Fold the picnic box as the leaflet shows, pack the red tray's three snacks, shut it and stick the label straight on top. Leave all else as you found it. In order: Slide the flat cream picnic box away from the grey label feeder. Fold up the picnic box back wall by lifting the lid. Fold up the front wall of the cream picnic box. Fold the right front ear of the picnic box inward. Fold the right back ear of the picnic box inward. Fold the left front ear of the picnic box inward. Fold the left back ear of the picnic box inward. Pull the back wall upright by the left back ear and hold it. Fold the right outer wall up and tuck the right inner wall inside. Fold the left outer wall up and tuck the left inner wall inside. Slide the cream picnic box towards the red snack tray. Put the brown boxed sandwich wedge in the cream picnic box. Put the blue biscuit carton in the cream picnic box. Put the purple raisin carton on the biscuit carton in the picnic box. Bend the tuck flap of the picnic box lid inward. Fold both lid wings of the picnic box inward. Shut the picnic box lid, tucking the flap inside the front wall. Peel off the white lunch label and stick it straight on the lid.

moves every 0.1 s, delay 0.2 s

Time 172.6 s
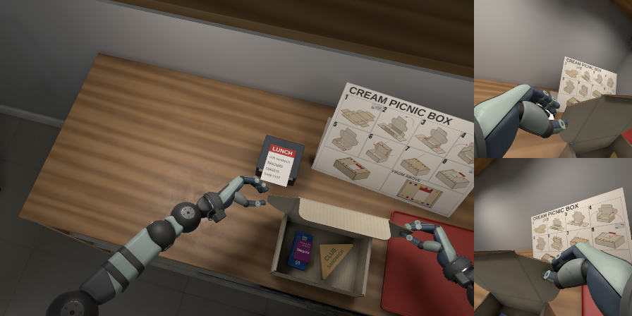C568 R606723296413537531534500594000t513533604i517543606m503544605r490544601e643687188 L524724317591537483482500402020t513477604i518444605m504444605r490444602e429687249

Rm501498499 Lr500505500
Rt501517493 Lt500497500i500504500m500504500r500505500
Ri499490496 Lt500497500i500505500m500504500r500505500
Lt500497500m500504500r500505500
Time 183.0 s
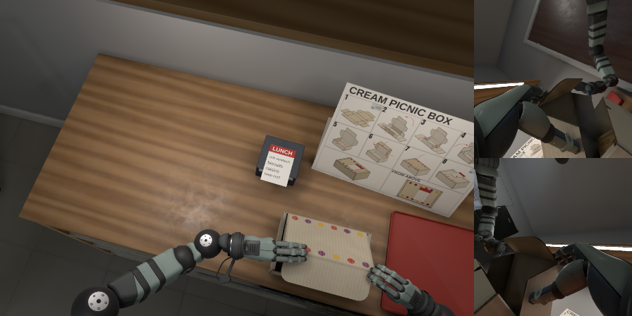C568 R586732270421522558474403501073t513498605i518583606m503583605r489583602e638714192 L538733282586550501450585518081t512511603i518413604m504411605r490411602e434702252

Lt501497501m500503500
hold
Rt500498500i500502500m500502500r500502500 L498498499499499500500t500496501i499507502m500501500r500501500
R499500499 L489492499494496500500t500492502i500508502m500502500r500505500
R498500499t500497500i500502500m501503500r500503500 L480485499488493499500i500507502m500501500r500508500
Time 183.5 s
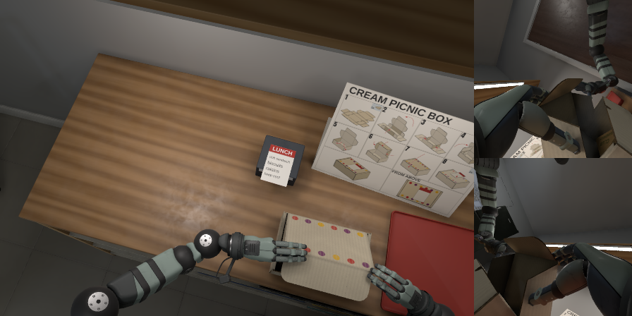C568 R586733270421522558474403501075t512496605i518583606m503583605r489583602e638715191 L538733282586550501450585518081t513510603i518413605m503412605r490411602e434702252

R496500499t500497499i500502499m501503500r500503500 L482485497482489498500t500492502i500507500m500503500r500509500
R496501499m501503500r500503500 L489488495477486498500t500494501m500503500r500504500e478501483
R497501500t500497499i500503499m500504500r500504500 L494492495476485499500t500494501i500504499m500504500
R497502500i500504499m500502500 L495493495476485499500t500502499i500496499m500502500r500501500
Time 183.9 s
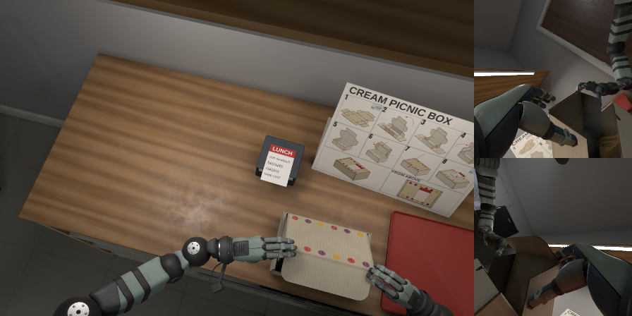C568 R585733270421522558474403501080t512492604i518586605m504587605r489587603e638715192 L531728282587550501451587493071t512502605i518422606m504414605r490419602e426700247

R498504500 L495492495476485498500t500501499i500499500m500504500r500503500
R499506499i500503499e498508499 L495492495475485498500t500500499i500502500m500506500r500504500
R499506499m499499500e498509498 L496493495476485498500t500499499m500505500r500504500
R499508499i500499500e497509499 L497493495476485499500t500497500i500504500m500505500r500504500
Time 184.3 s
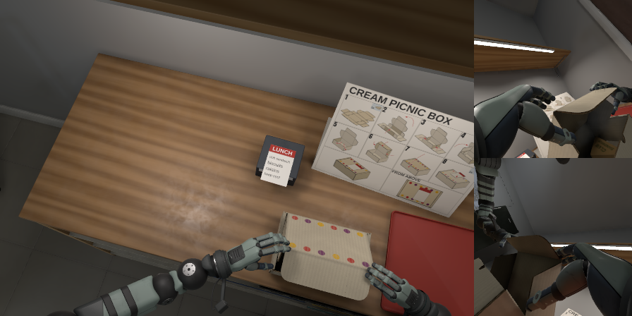C568 R585734271421521558475403501080t512490603i518592603m504592605r489590602e637717192 L529724280587549502460574446066t513500605i518423606m504419605r490422602e417699239

R499508500i500497501m499496501 L501493495478486500500t500497500i500504500m500505500r500504500
R500509500t501497499 L509495494480487502500t500496500i500504500m500505500r500504500
R500508501i500496502m500494501 L526498492486490506500m500505500r500504500
Rt502492498i499495502m500494501 L543501490492494510500t500497500m500504500
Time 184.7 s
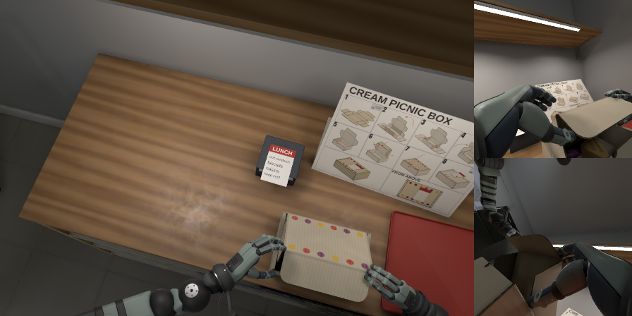C568 R585736270421521558474403500080t511495605i519593603m503593605r489590602e636719192 L530722277586551504475550417057t513497605i517428606m504426605r490427602e416696238

Rt502490497i498493502m501494501 L551502489495495511500t500497500
Rt503488496i498493502m501494501 L547501490496496511500t500498500i500501500m500501500e555475535
Rt502486496i498493503 L529500493498497507500t500493500i500505500m500502500e539482521
Rt502485495i497493503m501495501 L510499498t500499500i500501500m500501500
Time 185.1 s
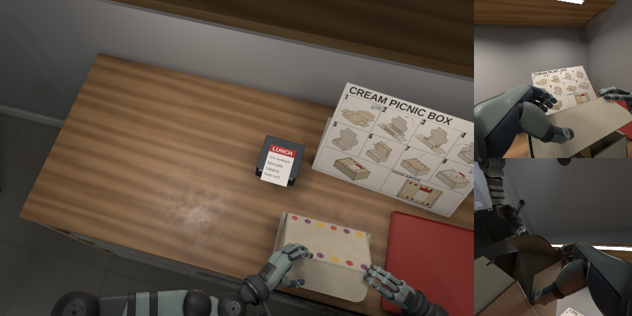C568 R585737270421521558474403500080t512497605i519592603m503591605r489590602e636720192 L547723273578562505475539411052t513494605i517429606m504429605r490429602e430690250

R498504499t504485495i497492503 Lt500497500i500502500m500501500
Rt503484494 Lt500501500i500498500m500499500
Rt504484493i498493502
Rt504483493i498493502m501499500
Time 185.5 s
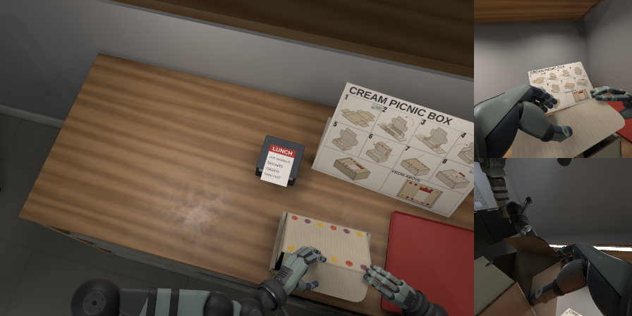C568 R584736270421520558475403499080t512496605i518590604m503587606r489590602e636720192 L552723272575566506475537410047t513490605i517432606m504430605r490430602e440685255

Rt504481492
Rt504480492m501500500
Rt505479492 L500501500
Rt505478491m501501500
Rt505477490
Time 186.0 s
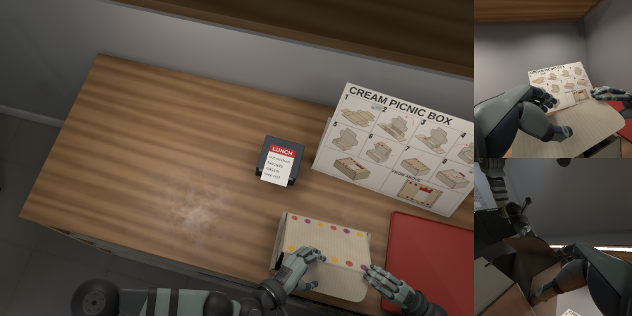C568 R584736270421520558475403499080t512496605i517589604m503587606r489590602e636720192 L552723272575566506475537410048t513491605i517430606m504429605r490430602e440685255

Rt505477490m500501500
R500507500t505476489m500501500
Rt505475489m500501500
Rt505475488i499495501
Rt505474488
hold
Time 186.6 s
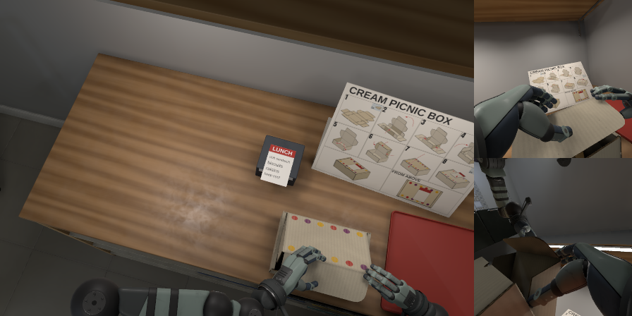C568 R584736270421520558475403499080t512494604i517588604m504589606r489590602e636720192 L552723272575566506475537410048t513491605i517430606m504429605r490430602e440686255

Rt505474488i500495501
Ri500494502
Rt505474488i500493502
Ri499492502
Ri499491502
Rt506475488i499491502
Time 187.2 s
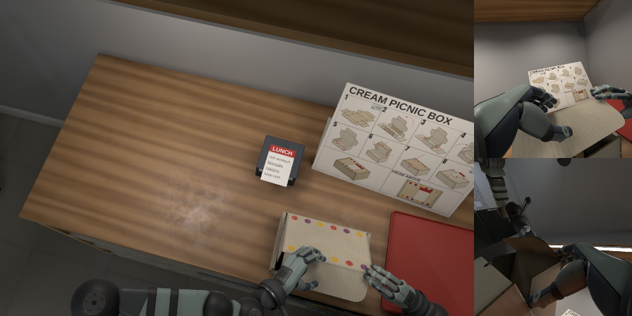C568 R584736271421520558475403499080t513492604i518587605m504589606r489590602e636720192 L552723272575566506475537410048t513491605i517430606m504429605r490430602e440686255

Ri499491502
Ri499490502
Ri499490502
Rt506475487i499489502 L501501500
L506507502502500500500
L511513503506500499500
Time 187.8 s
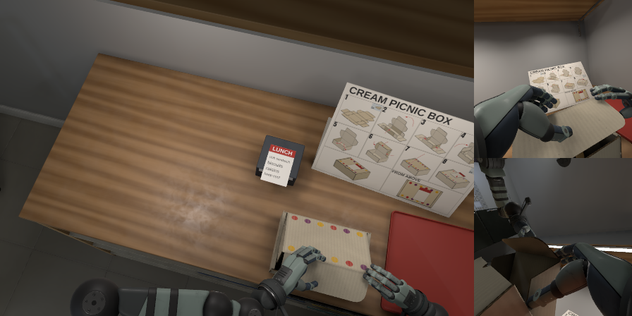C568 R584736271421520558475403499080t513492604i518586605m504589606r489590602e636720192 L552723272575565506475537410048t513491605i517430606m504429605r490430602e440686255

L511516505511500497500
Rt506475487 L507516507514500496500
Rt506474486i498491502 L503515513509499498500
L504513517501499500500
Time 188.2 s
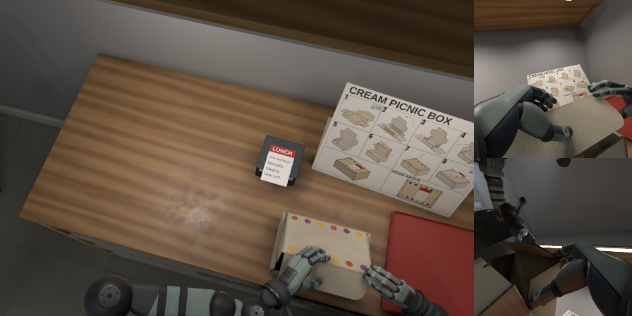C568 R584736271421519558475403498080t512492604i518583605m504589606r489590602e636720192 L556728273577562513476548415049t513491605i517430606m504429605r490430602e443693257

Rt507473485 L505512518494500501500t498500499
L505510516490500503500t497499499
L503510509493500502500
Rt507472484i499496500 L500511502499500500500t496498500
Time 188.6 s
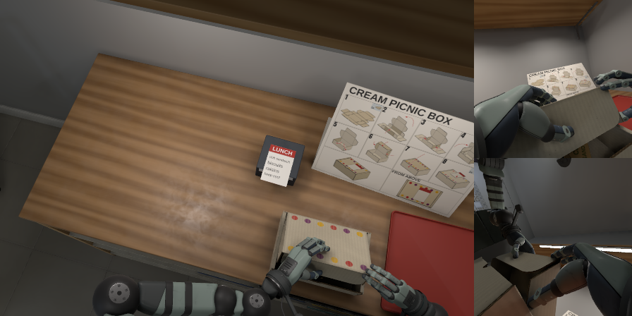C568 R584736271421519558475403498080t512492604i518580607m504589606r489590602e636720192 L557733280577562512476546415050t515493604i517430606m504429605r490430602e445698258

Rt507471484i499498500 L498515493506500499500t495497500
Rt508470484i498501500 L497518487510500498500e502531497
Rt508471484i499506499 L494515482506499500500t495496500e501527497
Ri501510498 L491510478500498503500t496495500
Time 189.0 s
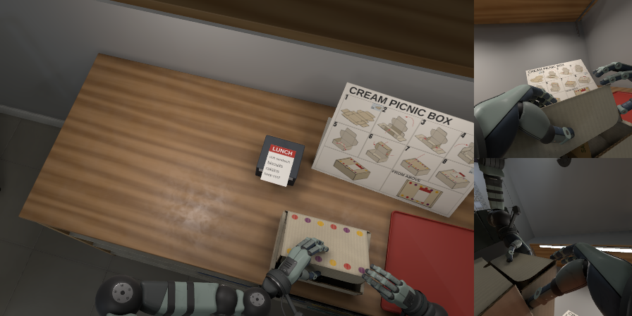C568 R584736271421520558475403499077t512493604i517576607m504589606r489590602e636720192 L557738279577562514476548416052t514494604i517430606m504429605r490428602e446700258

Ri502510498 L493506481493498505500t496494500m500501500r499505500
Ri501508498 L496506486487499505500t501496500i500501500r499500500
Rt505470483 L498505492483500505500t503494500i500504500m500503500
Rt504470483 L499506495482500505500t503502501i500499500m500502500r500506500
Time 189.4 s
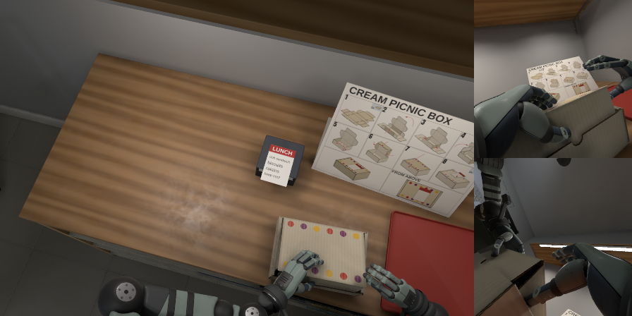C568 R584736271421520558475403499080t515493604i517588605m504589606r489590602e636720192 L554742271573567512476542412048t510490604i517430606m504428606r490423602e445703257

L498510497483500505500r500508500
L498515497485500505500t500504500r500510500
Rt503470483 L499514497490500503500i500499500r499510500
L500511498r499509500
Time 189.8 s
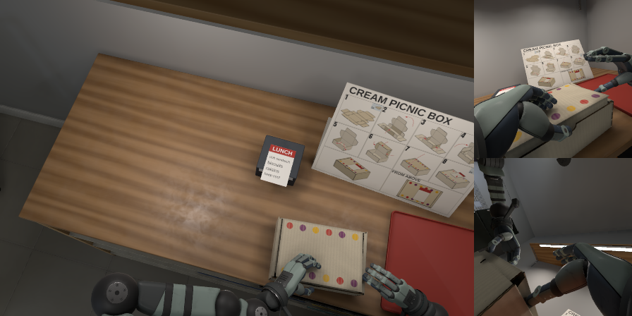C568 R584736271421520558475403499080t515493604i517589604m504589606r489590602e636720192 L553745269569572496474520406048t512491605i517430606m504430606r490424602e446695258

Rt502470483 L500509499r498509500
R501507499 L501506498t500502500i500499500m500498500r498508500
R501496500t502471484 L501489496t500503500i500498500m500497500r497507500
R501484501 L500471494498500501500
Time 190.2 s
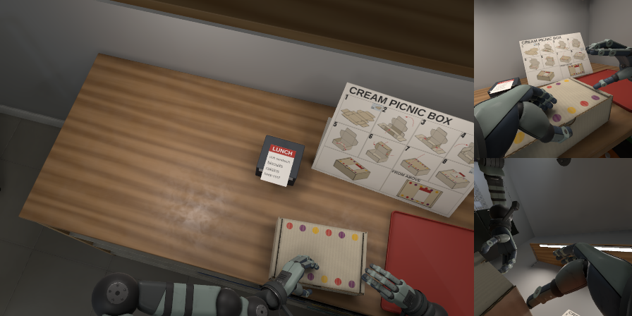C568 R584736271421520558475403499080t513492604i517589604m504589606r489590602e636720192 L553747269568573493474516405049t512491604i517430606m504430606r492426602e446694258

R502484499t501477486 L500470495i500498500r498500501e501477499
R501491497t500491494 L500486496r500495501e501492500
Rt497508505 L499495498r500494500e501499501
Rt497515508
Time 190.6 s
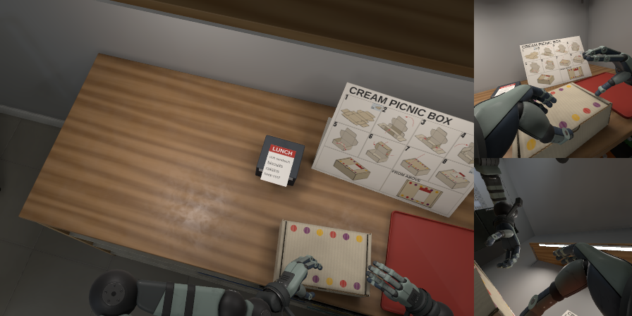C568 R585731271421522558474403501080t516473595i517589604m504589606r489590602e639715191 L553739267567574492473514405054t512494605i518428606m504427606r489432602e447687258

Rt497515507
Rt499510504
hold
Lt501502500i500498500m500503499r501501500
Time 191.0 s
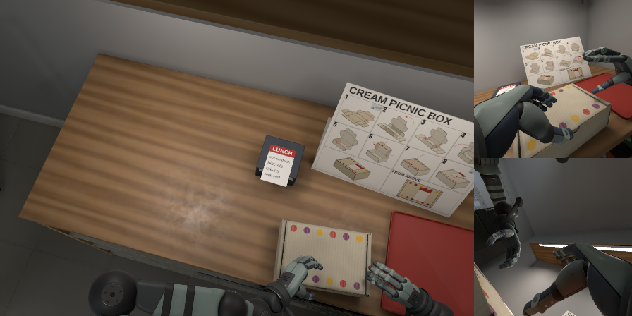C568 R584730271421522558474403501080t513486602i517589604m504589606r489590602e639714191 L553738267567574492474514405054t512494605i518427606m504427606r489427602e447686258

Lt500506500i498493500m500518492r501512498
Lt500512500i496488499m500531478r501532484
Lt500514499i496487498m501531464r501536467
Lt501511498i497490498m503519469r502526458
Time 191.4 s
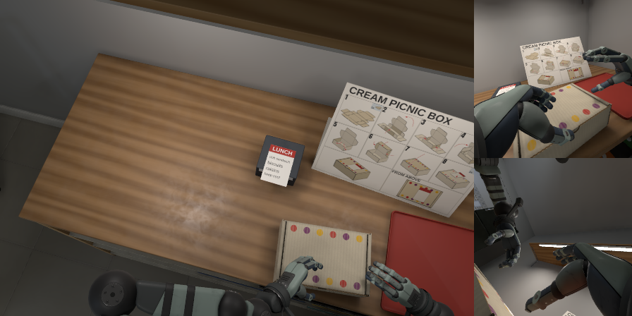C568 R584730271421522558474403501080t513489603i517589604m504589606r489590602e639714191 L553738267567574492474514405054t512497605i517423606m504438601r490433601e447686258

hold
Lm500502491
Lt500501500r500500495
R499499500500500499500t500503501i500497501m500498500r500497500 L499499500t500498501i500503501m500500496r500500498
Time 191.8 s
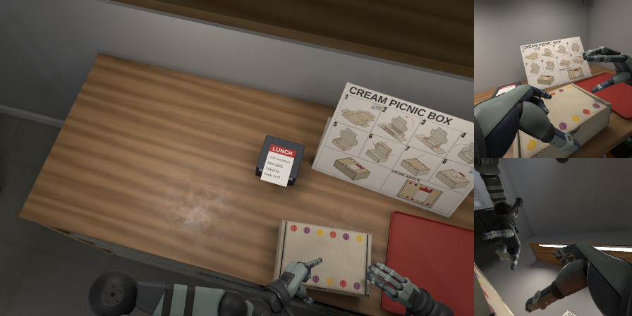C568 R584730271421522558474403501080t513489603i517589604m504589606r489590602e639714191 L553738267567574492474514405061t513510603i513410604m505463567r491466559e447686258

R500499507494501493500 L494496505504500499500
R501498515488502486500t500505501i500499500m500499499r500499500 L488493512509500498500t500494501i500501500
R501498519485503483500i500497501m500497500r500497500 L484492515511501497500t500496501i500503501
R501499519485503482500t500505501m499500500r500494500 L483491515512501497500i500506502
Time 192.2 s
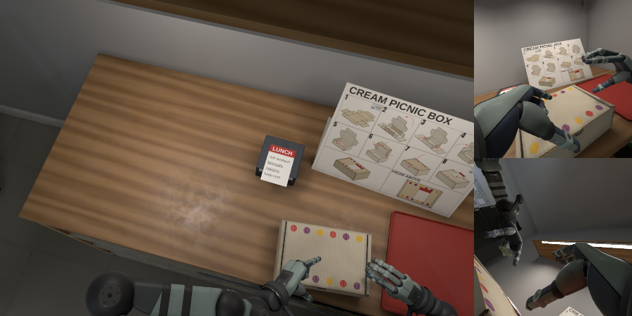C568 R585731275425535556465407510080t513492604i517587605m504587605r489588603e641707191 L551736270568573497474520406057t513508604i513413604m505463562r491466556e443688257

R501499519485502482500t500510502i500494502m500497501 L484492515512500497500t500493502i500513502m500500499r500500499
R502499520484502482500t500503500i500497500m500497500r500500499 L485494516512500497500t500497500i500504500m499500500r500500499
R502499520484503482500t500503500m500496500r500499500 L485494516512500497500t500496500i500501499r501500500
R502499520484503482500i501499499m500495500r500496500 L484495516512500497500i500500499m500500501r500500501
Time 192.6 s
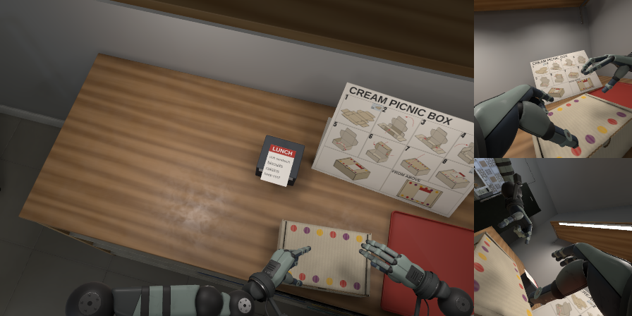C568 R586731283440565547443425532070t513500606i517582606m504585606r489582602e641691193 L544733278572569509474538411046t513502606i513423606m505463562r491466555e433693252

R502499520485503482500t499502500i501497499m500496500 L484497516511501497500t500498499i500504500
R501500520485503482500t499502499i500496498m500495499r500495500 L485498516511501497500t500496500i500505500
R501500520485503482500t500502499i500497498m500496499r500496500 L485499516512500496500i499505500
R501500520485503482500t500503500i500496499m500495500r500495500 L485500515512500497500t499495500i499504500e493515493
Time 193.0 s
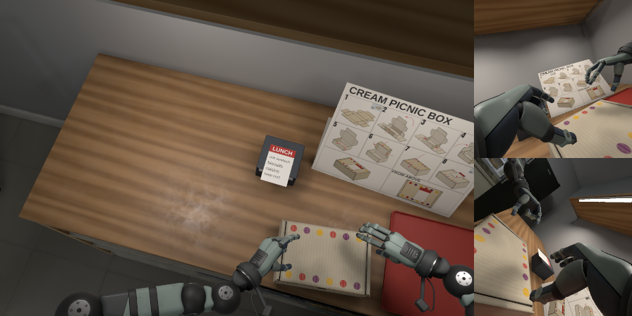C568 R588732291460586533429448548065t513501605i518578607m504580606r489579602e636680199 L539731285574564518476552418044t513500605i513424606m505463563r492466556e428697249

R501500521484503482500t500505500m500495501r500495500 L484500516512500497500t500493500i500505500
R501501521484503482500t500506500i500495500m500495500r500495500 L485501516512500497500t499491500i500504500
R502501521485503482500t500504500i500496500m500495500r500495500 L485502516512500497500t500492500i500504500
R502501519486502483500t500504500i500496500m500495500r500495500 L485502515511501497500t500493500i500505500
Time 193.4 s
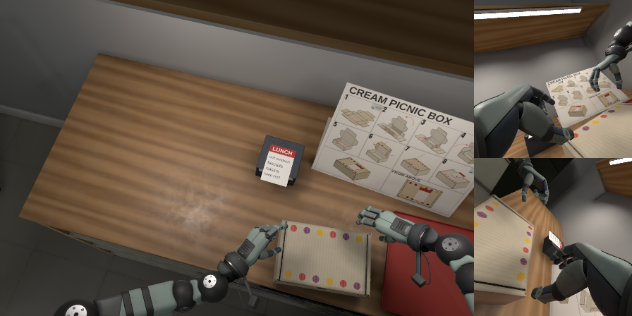C568 R590733300486598512422482560056t513505605i518573606m504574605r489573602e623669211 L532731293578556529479567429035t513494605i512429605m505463563r491466556e425702246

R500500511491501489500t500504500i500496500m500495500r500496500 L486502515511501497500t500494500i500505500
R499499503t500503500i500499500m500499500 L486502516512500497500t500497500i500505500
Rt500508500i500495500m500498500 L488502514512500497500t500497500i500505500
Rt500501500i500499500 L489501513511500497500t500496500i500506500
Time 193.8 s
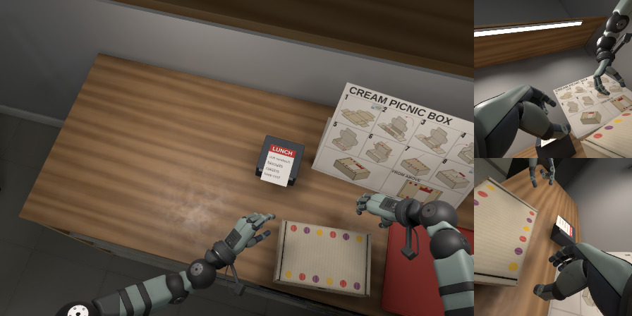C568 R590734307506600494423508563046t513510605i518568606m504568605r489568602e605669224 L525732301580546538482579442024t513485605i513435605m505463563r491466556e424706244

Rt500504500i500497500m500498500 L492501509507500498500t500499500i500502500r500500499
Rt500498500i500501500 Lt501493499i501507499m500500499
Lt500498500i500502500
Lt500494499i500507499
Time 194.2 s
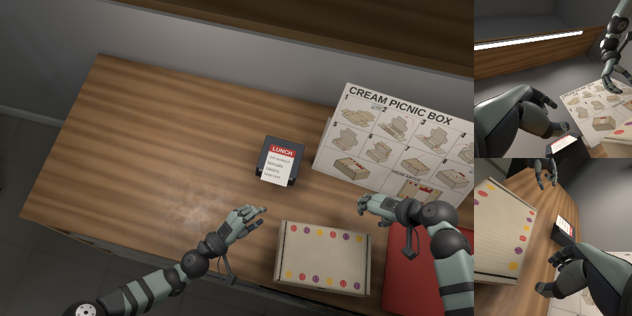C568 R591733307506600495423508563040t513514605i518566606m504567605r489568602e605669224 L521733307582538543485587453018t513483605i513439606m505463563r491466556e426709245

Lt499501500i499499500
Lm500500501
Lt500502500
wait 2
R501500498
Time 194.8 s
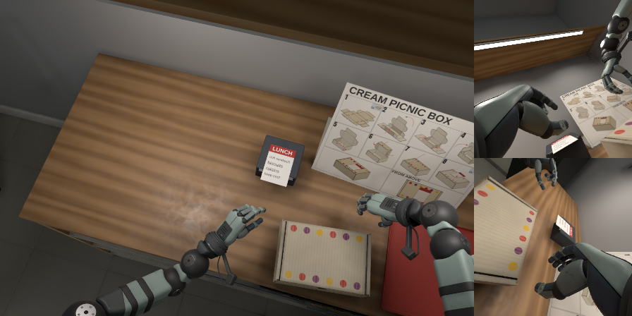C568 R591733307506600495423508563042t513512605i518567606m504567605r489568602e605669224 L521733307582538543485587452015t513480604i512442605m505464563r491466555e426709245

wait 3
B497500500
B486501500
L500498497 B475502500
B472502500
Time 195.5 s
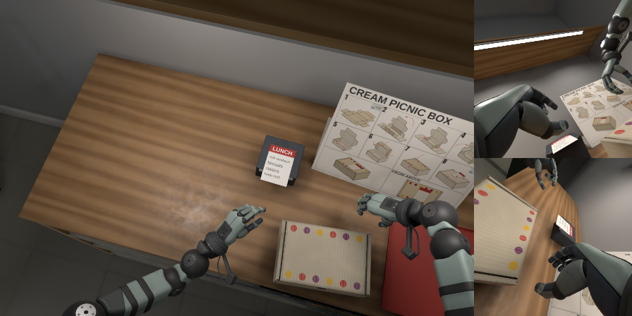C568 R591734307506600495423508563042t513512605i518567606m504567605r489568602e605669223 L521733307582538543485587452015t513480604i512442605m505463563r491466555e426709245

R499495493 B480501500
L501500500
R503506506499500500500
hold
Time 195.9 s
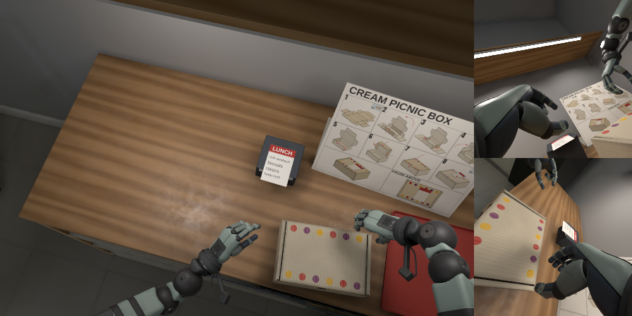C568 R587732295506600496423508563042t513512605i518567606m504567605r489568602e602668213 L517731295582537544485587453015t513480604i512442605m505463563r491466555e422709235

hold
hold
hold
hold
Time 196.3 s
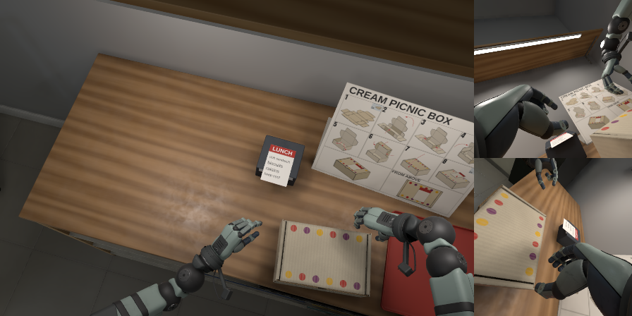C568 R588735298506600494423509563042t513512605i518567606m504567605r489568602e601669214 L519734298582539543485586452015t513480604i512442605m505463563r491466555e423709235

hold
hold
hold
L505502513
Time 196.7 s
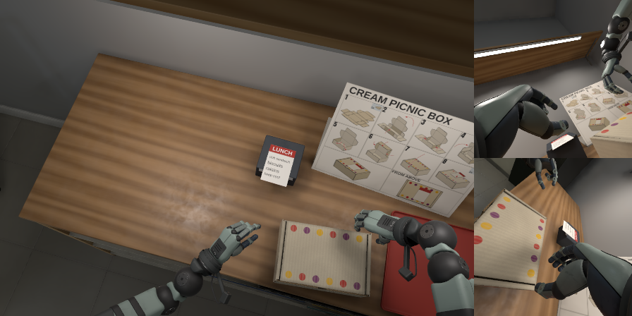C568 R588733296506600495423508563042t513512605i518567606m504567605r489568602e601669214 L518732296582538543485587453015t513480604i512442605m505463563r491466555e422709235

L510505527
L514507534
L514508535
L513507534
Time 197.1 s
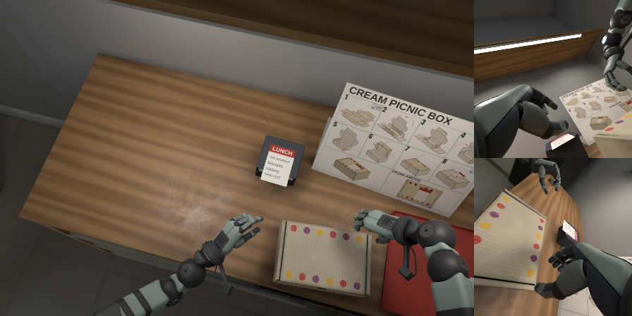C568 R588733296506600495423508563042t513512605i518567606m504567605r489568602e601669214 L520734303582538543485587453015t513480604i512442605m505463563r491466555e427710238

L511506530
L507503518
L502500505
L500499500
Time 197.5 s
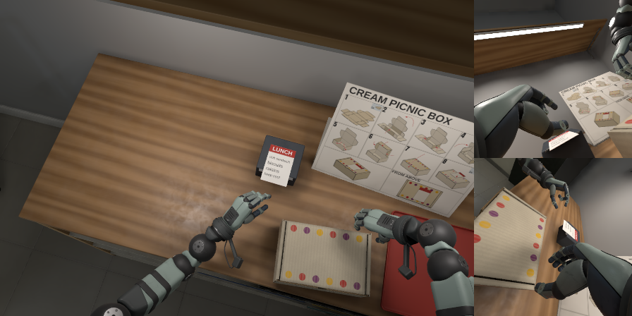C568 R588734297506600495423508563042t513512605i518567606m504567605r489568602e601669214 L526738318582538543485587452015t513480604i512442605m505463563r491466555e440714244

hold
hold
L500499498
hold
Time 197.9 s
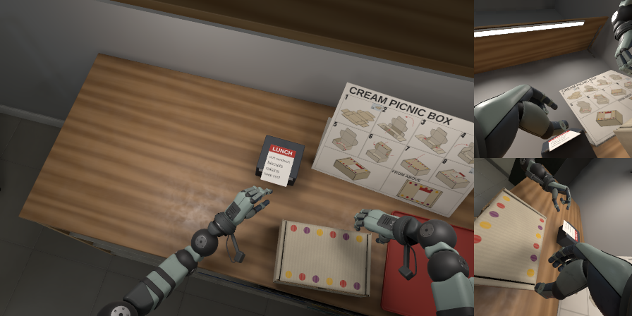C568 R588734297506600495423508563042t513512605i518567606m504567605r489568602e602669214 L527738320582538543485587452015t513480604i512442605m505463563r491466555e442715244

L500501500
L503512509
L507523518
L509524522
L509520523e548532495
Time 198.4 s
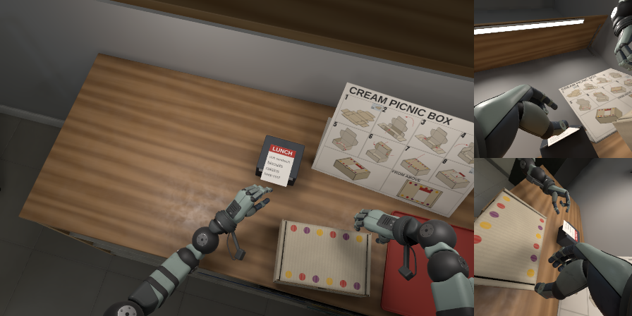C568 R588733296506600495423508563042t513512605i518567606m504567605r489568602e601669214 L528744324582538543485587452015t513480604i512442605m505463563r491466555e449720245

L507513521e551527493
L503507517500499501500e552516494
L502500515e551503497
L501502507500499500500e537498498
